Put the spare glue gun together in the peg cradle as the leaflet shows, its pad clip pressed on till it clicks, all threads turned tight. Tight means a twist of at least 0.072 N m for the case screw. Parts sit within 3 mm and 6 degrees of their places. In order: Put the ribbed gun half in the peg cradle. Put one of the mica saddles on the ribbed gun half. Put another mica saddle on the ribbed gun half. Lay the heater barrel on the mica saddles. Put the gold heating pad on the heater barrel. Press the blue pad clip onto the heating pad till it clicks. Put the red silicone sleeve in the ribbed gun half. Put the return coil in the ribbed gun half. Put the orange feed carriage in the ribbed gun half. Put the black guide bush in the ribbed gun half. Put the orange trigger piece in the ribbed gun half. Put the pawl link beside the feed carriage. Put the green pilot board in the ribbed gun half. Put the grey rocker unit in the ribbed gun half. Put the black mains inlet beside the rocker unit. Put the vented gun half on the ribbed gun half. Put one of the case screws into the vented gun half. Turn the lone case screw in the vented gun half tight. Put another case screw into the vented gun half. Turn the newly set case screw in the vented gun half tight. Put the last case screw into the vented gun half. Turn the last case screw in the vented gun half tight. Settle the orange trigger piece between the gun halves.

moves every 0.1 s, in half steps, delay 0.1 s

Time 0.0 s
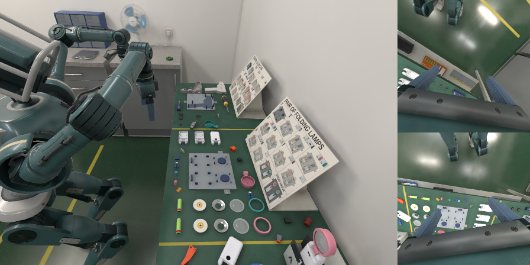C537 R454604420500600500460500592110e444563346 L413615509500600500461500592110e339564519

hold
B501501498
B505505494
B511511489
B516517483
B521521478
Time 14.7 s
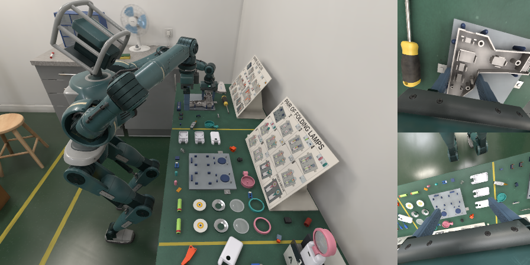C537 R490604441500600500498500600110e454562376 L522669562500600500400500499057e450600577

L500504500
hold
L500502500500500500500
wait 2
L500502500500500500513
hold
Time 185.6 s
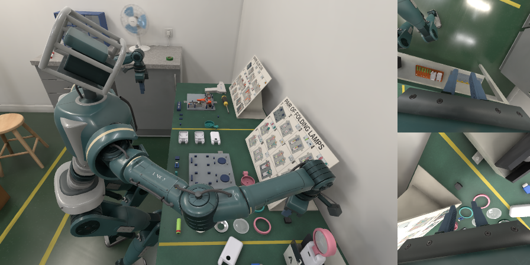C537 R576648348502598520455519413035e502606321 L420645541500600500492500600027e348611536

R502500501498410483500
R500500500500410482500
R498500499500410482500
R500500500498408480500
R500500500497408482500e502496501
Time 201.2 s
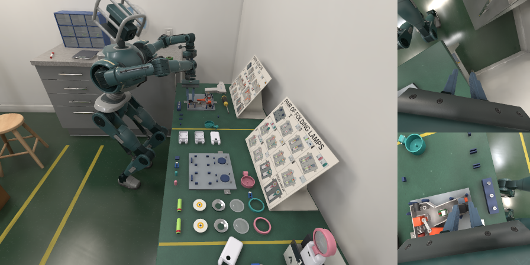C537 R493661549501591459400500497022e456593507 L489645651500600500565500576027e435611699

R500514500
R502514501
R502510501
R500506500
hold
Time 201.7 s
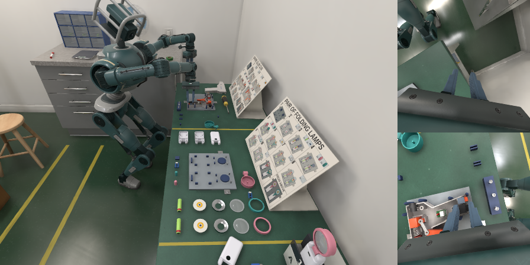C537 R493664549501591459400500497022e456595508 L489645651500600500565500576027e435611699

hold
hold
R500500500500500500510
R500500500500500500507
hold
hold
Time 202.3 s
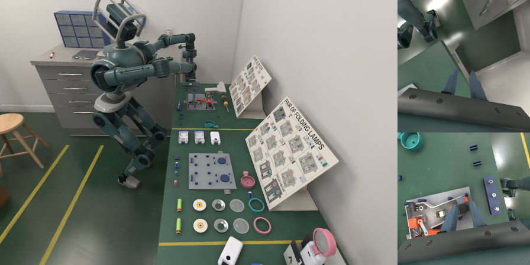C537 R493664549501591459400500497029e456595508 L489645651500600500565500576027e435611699

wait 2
R500488500 L516500493500506500540
R500474497 L536500481500514500540
R491462482503502500500 L568500465500528500540
R478456461506502499500 L593500453500538500534
R461464431508502499500 L608500444500542500500
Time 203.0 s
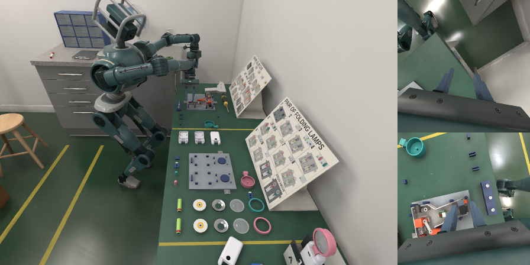C537 R492658546501592460400500498029e455592505 L500645646499600500576501565050e443606696

R447478410511502499500 L612498442500544497500e588454430
R439486398513502500500 L614498441500546497500
R436488393514504501500 L614498441500546497500
R436488393514504501500 L616504440500548497500
R436488393513502500500 L614508443500546497500
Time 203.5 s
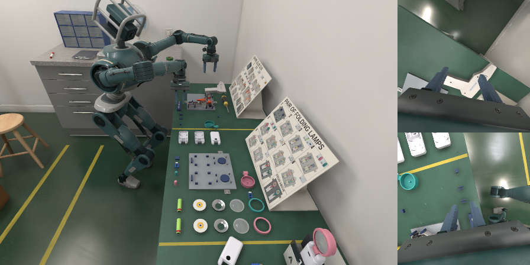C537 R477653521502596471400502500029e442586475 L531645630499600500596501528071e467596676

R436488393513502500500 L600530448500540497500e564508394
R436490393514504501500 L581552458500532497500
R436490393514504501500 L552558475501520498500
R437488394513502500500 L523552491501510498500
R436488393512502502500e361538448 L508530499
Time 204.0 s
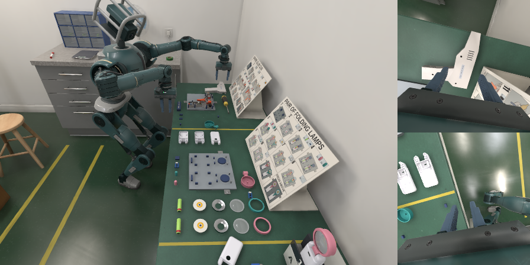C537 R460649491502599484400502503029e411592446 L551656619499600500600501499071e483600650

R437488391513504503500
R437488391514504501500
R438488392513502500500 L500500500
R444490405510502500500
R455492422509502502500
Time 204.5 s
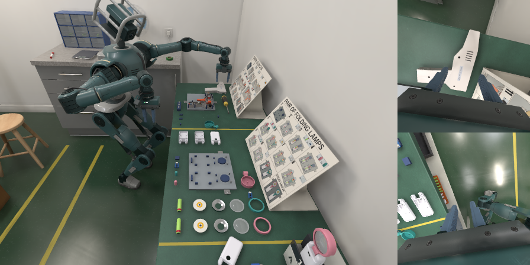C537 R443646463502600497400502505029e376606438 L552659619500600500600500499071e483602650

R474494450
R488498477
R496500492500500500500
hold
hold
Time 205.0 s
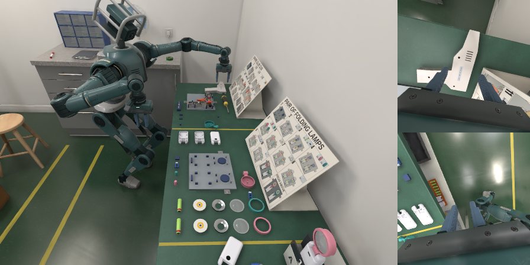C537 R438645453501600501400501506029e366612439 L552659619500600500600500499071e483602650

hold
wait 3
L497504503500498500500
L493510505500496500500
L496526505
L499540502
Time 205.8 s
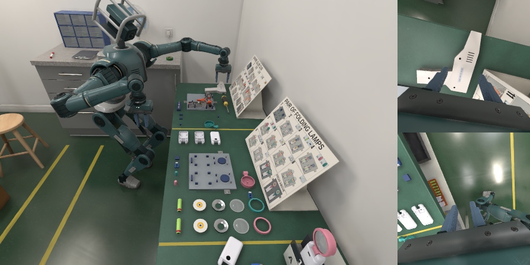C537 R438645453501600501400501506029e366612439 L551660620500600500600500500071e483602651

L500548500
L500548500
L500536500
L500520500
L500508500
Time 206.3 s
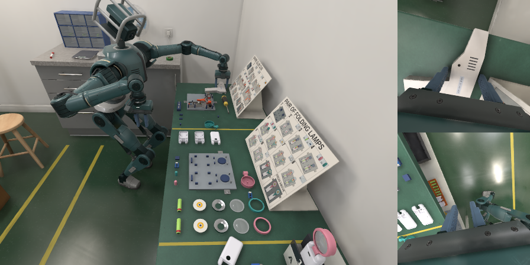C537 R438645453501600501400501506029e366612439 L551671620500600500600500500071e483608652

Le503496497
hold
L500498500500500500480
hold
hold
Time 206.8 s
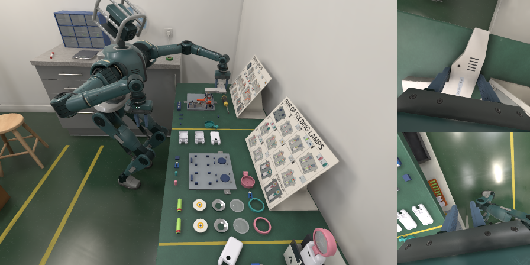C537 R438645453501600501400501506029e366611439 L551672620500600500600500501060e483607651

hold
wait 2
L500488500
L500474500
L500452497
L496438492
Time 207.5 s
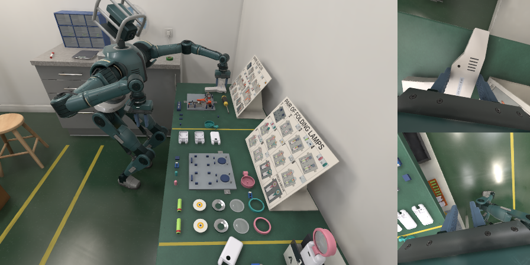C537 R438645453501600501400501506029e366611439 L551669620500600500600500501057e483606652

L486442470
L474460447e498472493
L459480417e500478487
L447494397e505486478
L443500386e507486467
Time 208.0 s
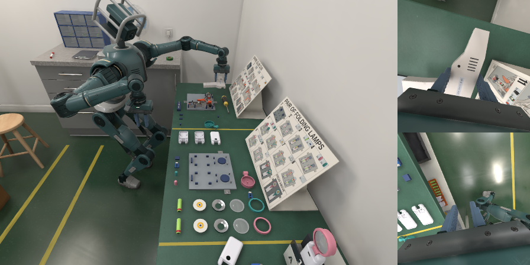C537 R438645453501600501400501506029e366611439 L545657609500600500600500501057e483600650

L443500386
L443500386
L442500385499498502500
L447500394e508494440
L452502404e504492441
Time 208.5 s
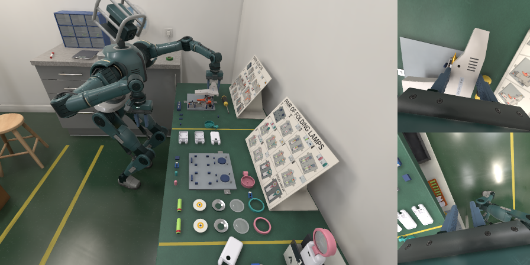C537 R438645453501600501400501506029e366611439 L530657578500600500600500501057e485597638

L467510434e503496456
L482518462e502506476
L494518485
L498512496
hold
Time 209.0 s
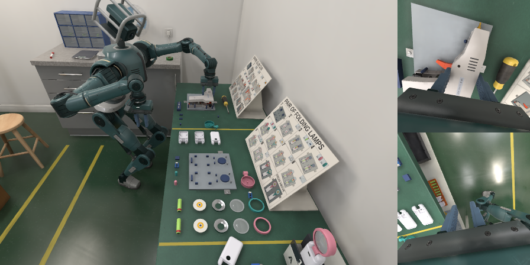C537 R438645453501600501400501506029e366611439 L522660562499600500600501502057e486597628

hold
hold
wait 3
L502502501500502497500
L502502501501502496500
L500508500500502497500
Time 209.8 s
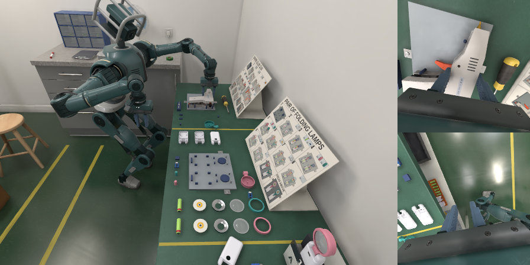C537 R438645453501600501400501506029e366611439 L522661562501600500600499501057e487598628

L500514500
L500514500
L500508500
hold
L500502500501498498500
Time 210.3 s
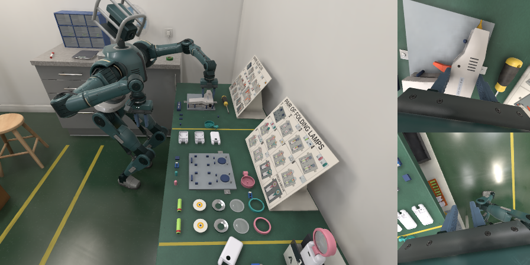C537 R438645453501600501400501506029e366611439 L522664562501600500600499500057e487599628

L498502499501496498500
L498502499501496498500
L498502499501496498500
hold
L501502498499500502500
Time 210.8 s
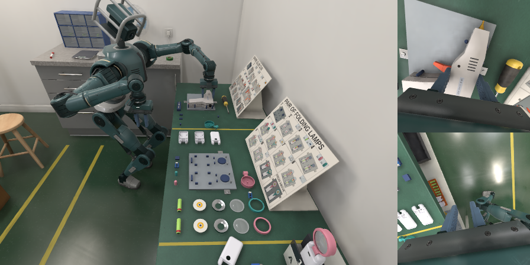C537 R438645453501600501400501506029e366611439 L522664562502600501600498503057e487599628

L503504500
L503506500499500502500
L502506501
L500506500500500500500
L500504500502500501500
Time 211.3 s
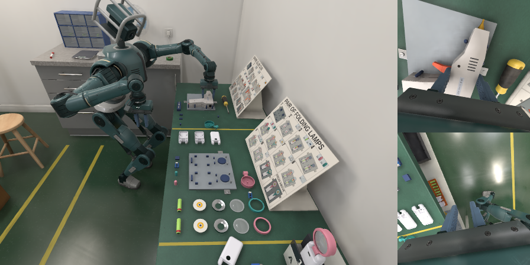C537 R438645453501600501400501506029e366611439 L522665562501600500600499502057e487600628

hold
hold
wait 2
L502502501500500500513
hold
hold
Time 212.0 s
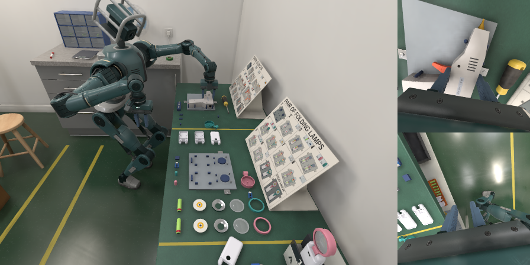C537 R438645453501600501400501506029e366611439 L522666562500600500600500502062e487600628

hold
hold
hold
L498488499
L498474499
L493464499500496500500
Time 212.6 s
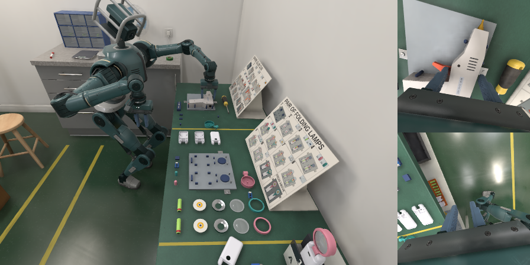C537 R438645453501600501400501506029e366611439 L522664562500600500600500502070e487600628

L481462498500488500460
L450472488500472500460e493472512
L419488482500452500460e491468514
L396496479500436500464e491470511
L380498476499428502500e490468502
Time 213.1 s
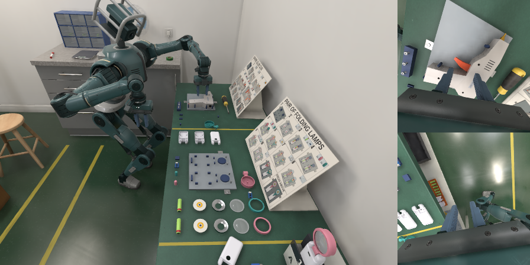C537 R438645453501600501400501506029e366611439 L509657559500600500596500529043e486594630

L375500475499426502500
L377502474500426500500
L394504478499436502500
L420506484499452502500e493480476
L455508492499472502500e494486482
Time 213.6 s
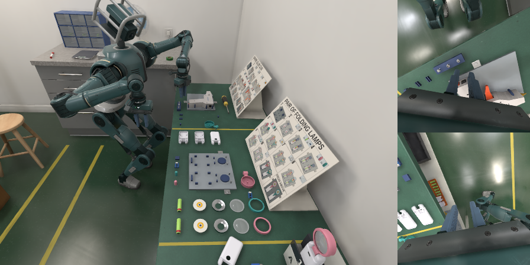C537 R438645453501600501400501506029e366611439 L478658554500600500560500580020e483586627

L481506495
L496504499500498503500
L498502499
L500500500500500500500
L500500500
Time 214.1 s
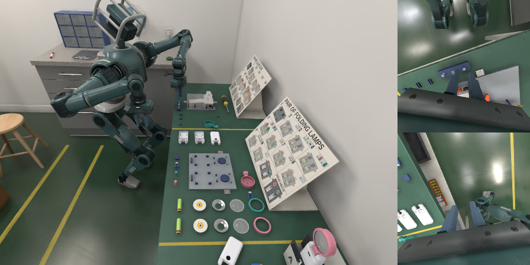C537 R438645453501600501400501506029e366612439 L474659553499600500553500585020e482584625

hold
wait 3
L500504500
L500510500
L500524500
L500536500
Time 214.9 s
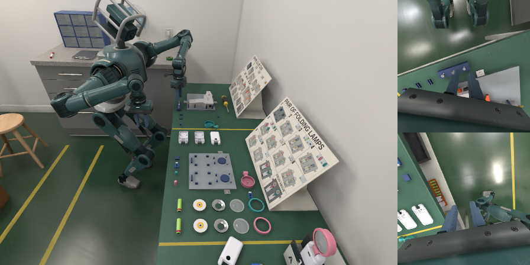C537 R438645453501600501400501506029e366612439 L474660553500600500553500585020e483584625

L500534500
L499526502
L499514502
hold
hold
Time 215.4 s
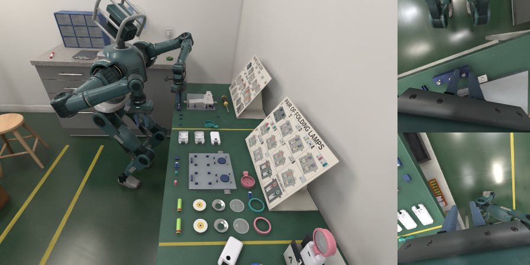C537 R438645453501600501400501506029e366612439 L474667553500600500553500585020e484588623

L500500500500500500493
hold
L500500500500500500493
L500500500500500500495
L500500500500500500496
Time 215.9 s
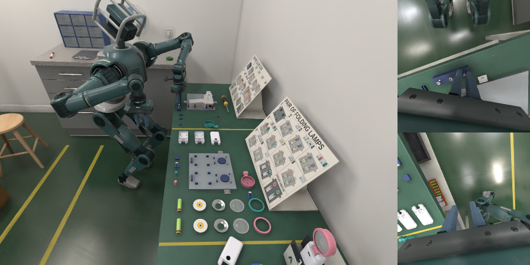C537 R438645453501600501400501506029e366612439 L474667553500600500553500585009e484588623

hold
hold
L500500500500500500497
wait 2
L500488500
L501474498
L504454501500494500500
L512440505500484500500e489468514
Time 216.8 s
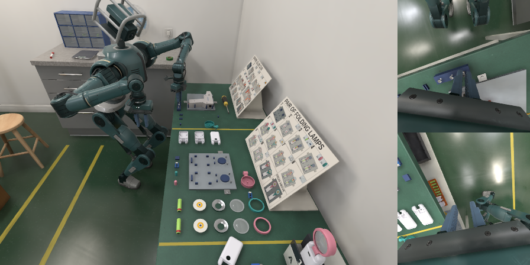C537 R438645453501600501400501506029e366612439 L474665553500600500553500585008e484587624

L526446509500462500500e488468518
L543464514500438500500e489476520
R500500500 L554482519500420500500e493486518
L559494520500412500500e494490516
L562500522500408500500e496492515
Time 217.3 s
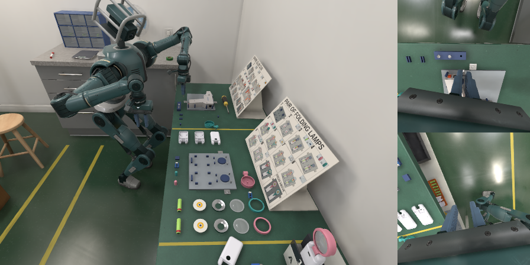C537 R438645453501600501400501506029e366611439 L483653556500600500512500599008e481580629

L562500522500408500500e497494510
L562500522500408500500e496494507
L560500521500410500500e498496506
L562500520500408500500e499496502
L562500522500408500500e498496499
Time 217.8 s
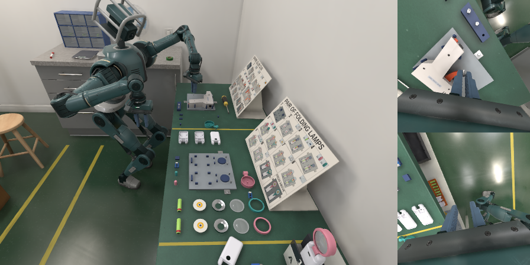C537 R438645453501600501400501506029e366611439 L499653562499600500432500573008e480579631

L562500522501410498500e498498496
L560500521501412498500e499500494
L549504517500424500500e501502493
L537508512498442499500e502502494
L522506508501466498500
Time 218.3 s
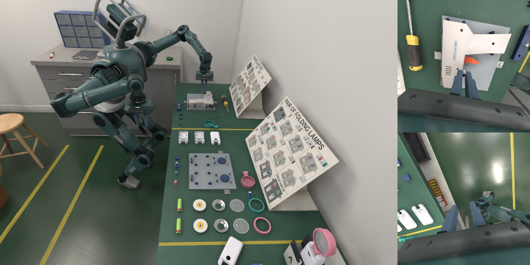C537 R438645453501600501400501506029e366611439 L515654567499600500400499501008e480579630

L509502502501488498500
hold
hold
hold
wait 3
L500502500
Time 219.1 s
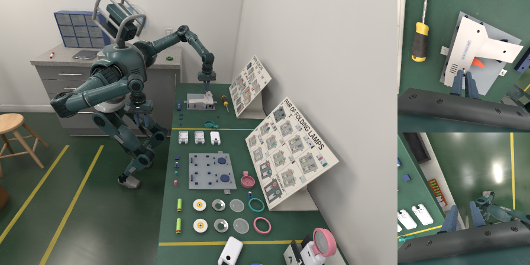C537 R438645453501600501400501506029e366611439 L518654568500600500401500485008e480579629

L500504500
L500510500
L500516500
L500516500
L500510500
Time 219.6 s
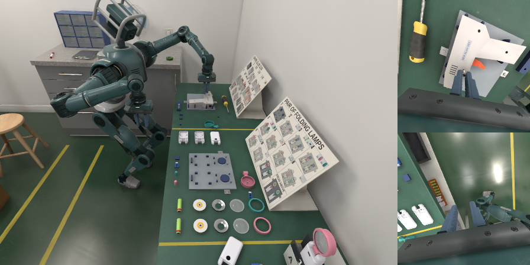C537 R438645453501600501400501506029e366611439 L518657568500600500401500485008e481580629

L500504500
hold
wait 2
L500504500
L500510500
L500516500
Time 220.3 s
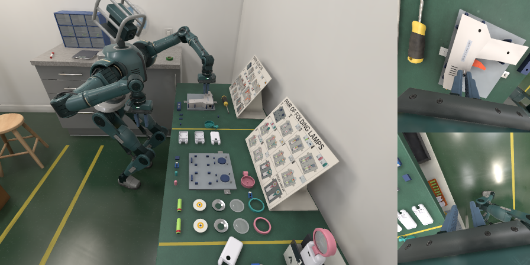C537 R438645453501600501400501506029e366611439 L518658568500600500401500485008e481581629

L500516500
L500514500
hold
hold
L500504500499500502500
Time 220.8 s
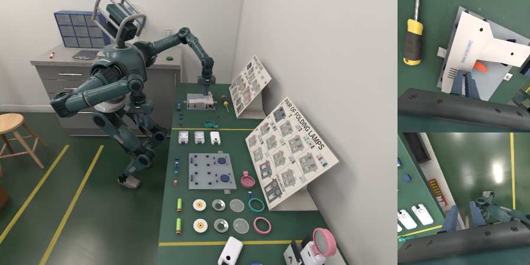C537 R438645453501600501400501506029e366611439 L518661568500600500401500485008e482582629

hold
hold
L500504500500544500500
L500504500500590500500e505514507
L500504500500610500500
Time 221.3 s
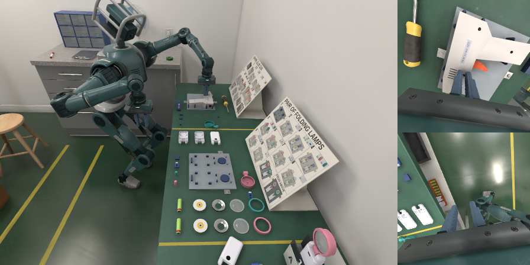C537 R438645453501600501400501506029e366611439 L518661568500600500400500497008e482583630

L500504500500612500500
L500504500500610500500e506518508
L500504500500610500500
L500504500500612500500
L500504500500610500500e505516507
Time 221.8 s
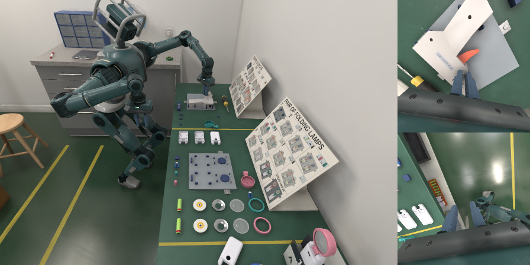C537 R438645453501600501400501506029e366611439 L518661568500600500445500584008e484588632

L500502500500610500500
L500502500500608500500
L502502501500610500500e503514505
L502502501500610500500
L502502501500608500500
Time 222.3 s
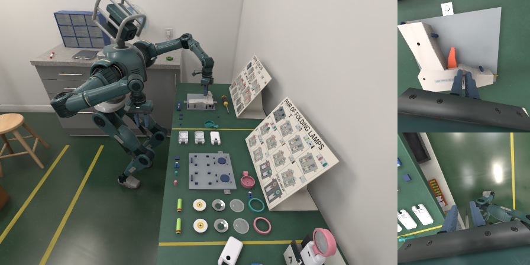C537 R438645453501600501400501506029e366611439 L518661568500600500543501590008e485592634

L500502500500608500500e503512503
L500502500500610500500
L500502500500610500500
L500502500500608500500e503510500
L500502500500608500500
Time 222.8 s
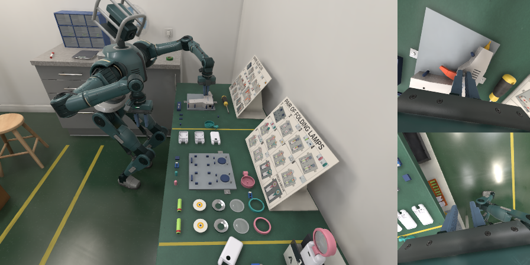C537 R438645453501600501400501506029e366611439 L518661568499600499600501510008e486596635

L500502500500610500500
L500502500500610500500e502508501
L500502500500608500500
L500502500500608500500
L500502500500608500500e502510501
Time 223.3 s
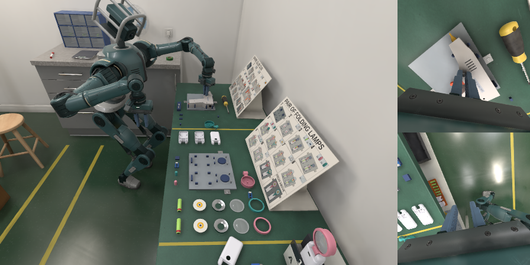C537 R438645453501600501400501506029e366611439 L518661568499600500561500420008e486598635

L500502500500608500500
L500502500500610500500e500508503
L500502500500610500500
L500502500500610500500e500506503
L500502500500602500500
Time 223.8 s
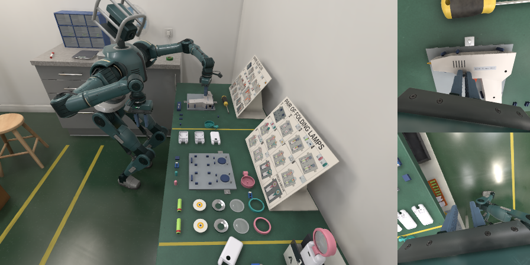C537 R438645453501600501400501506029e366611439 L518661568500600500464500407008e486601636

L500502500500562500500
hold
L500502500500504500500
hold
hold
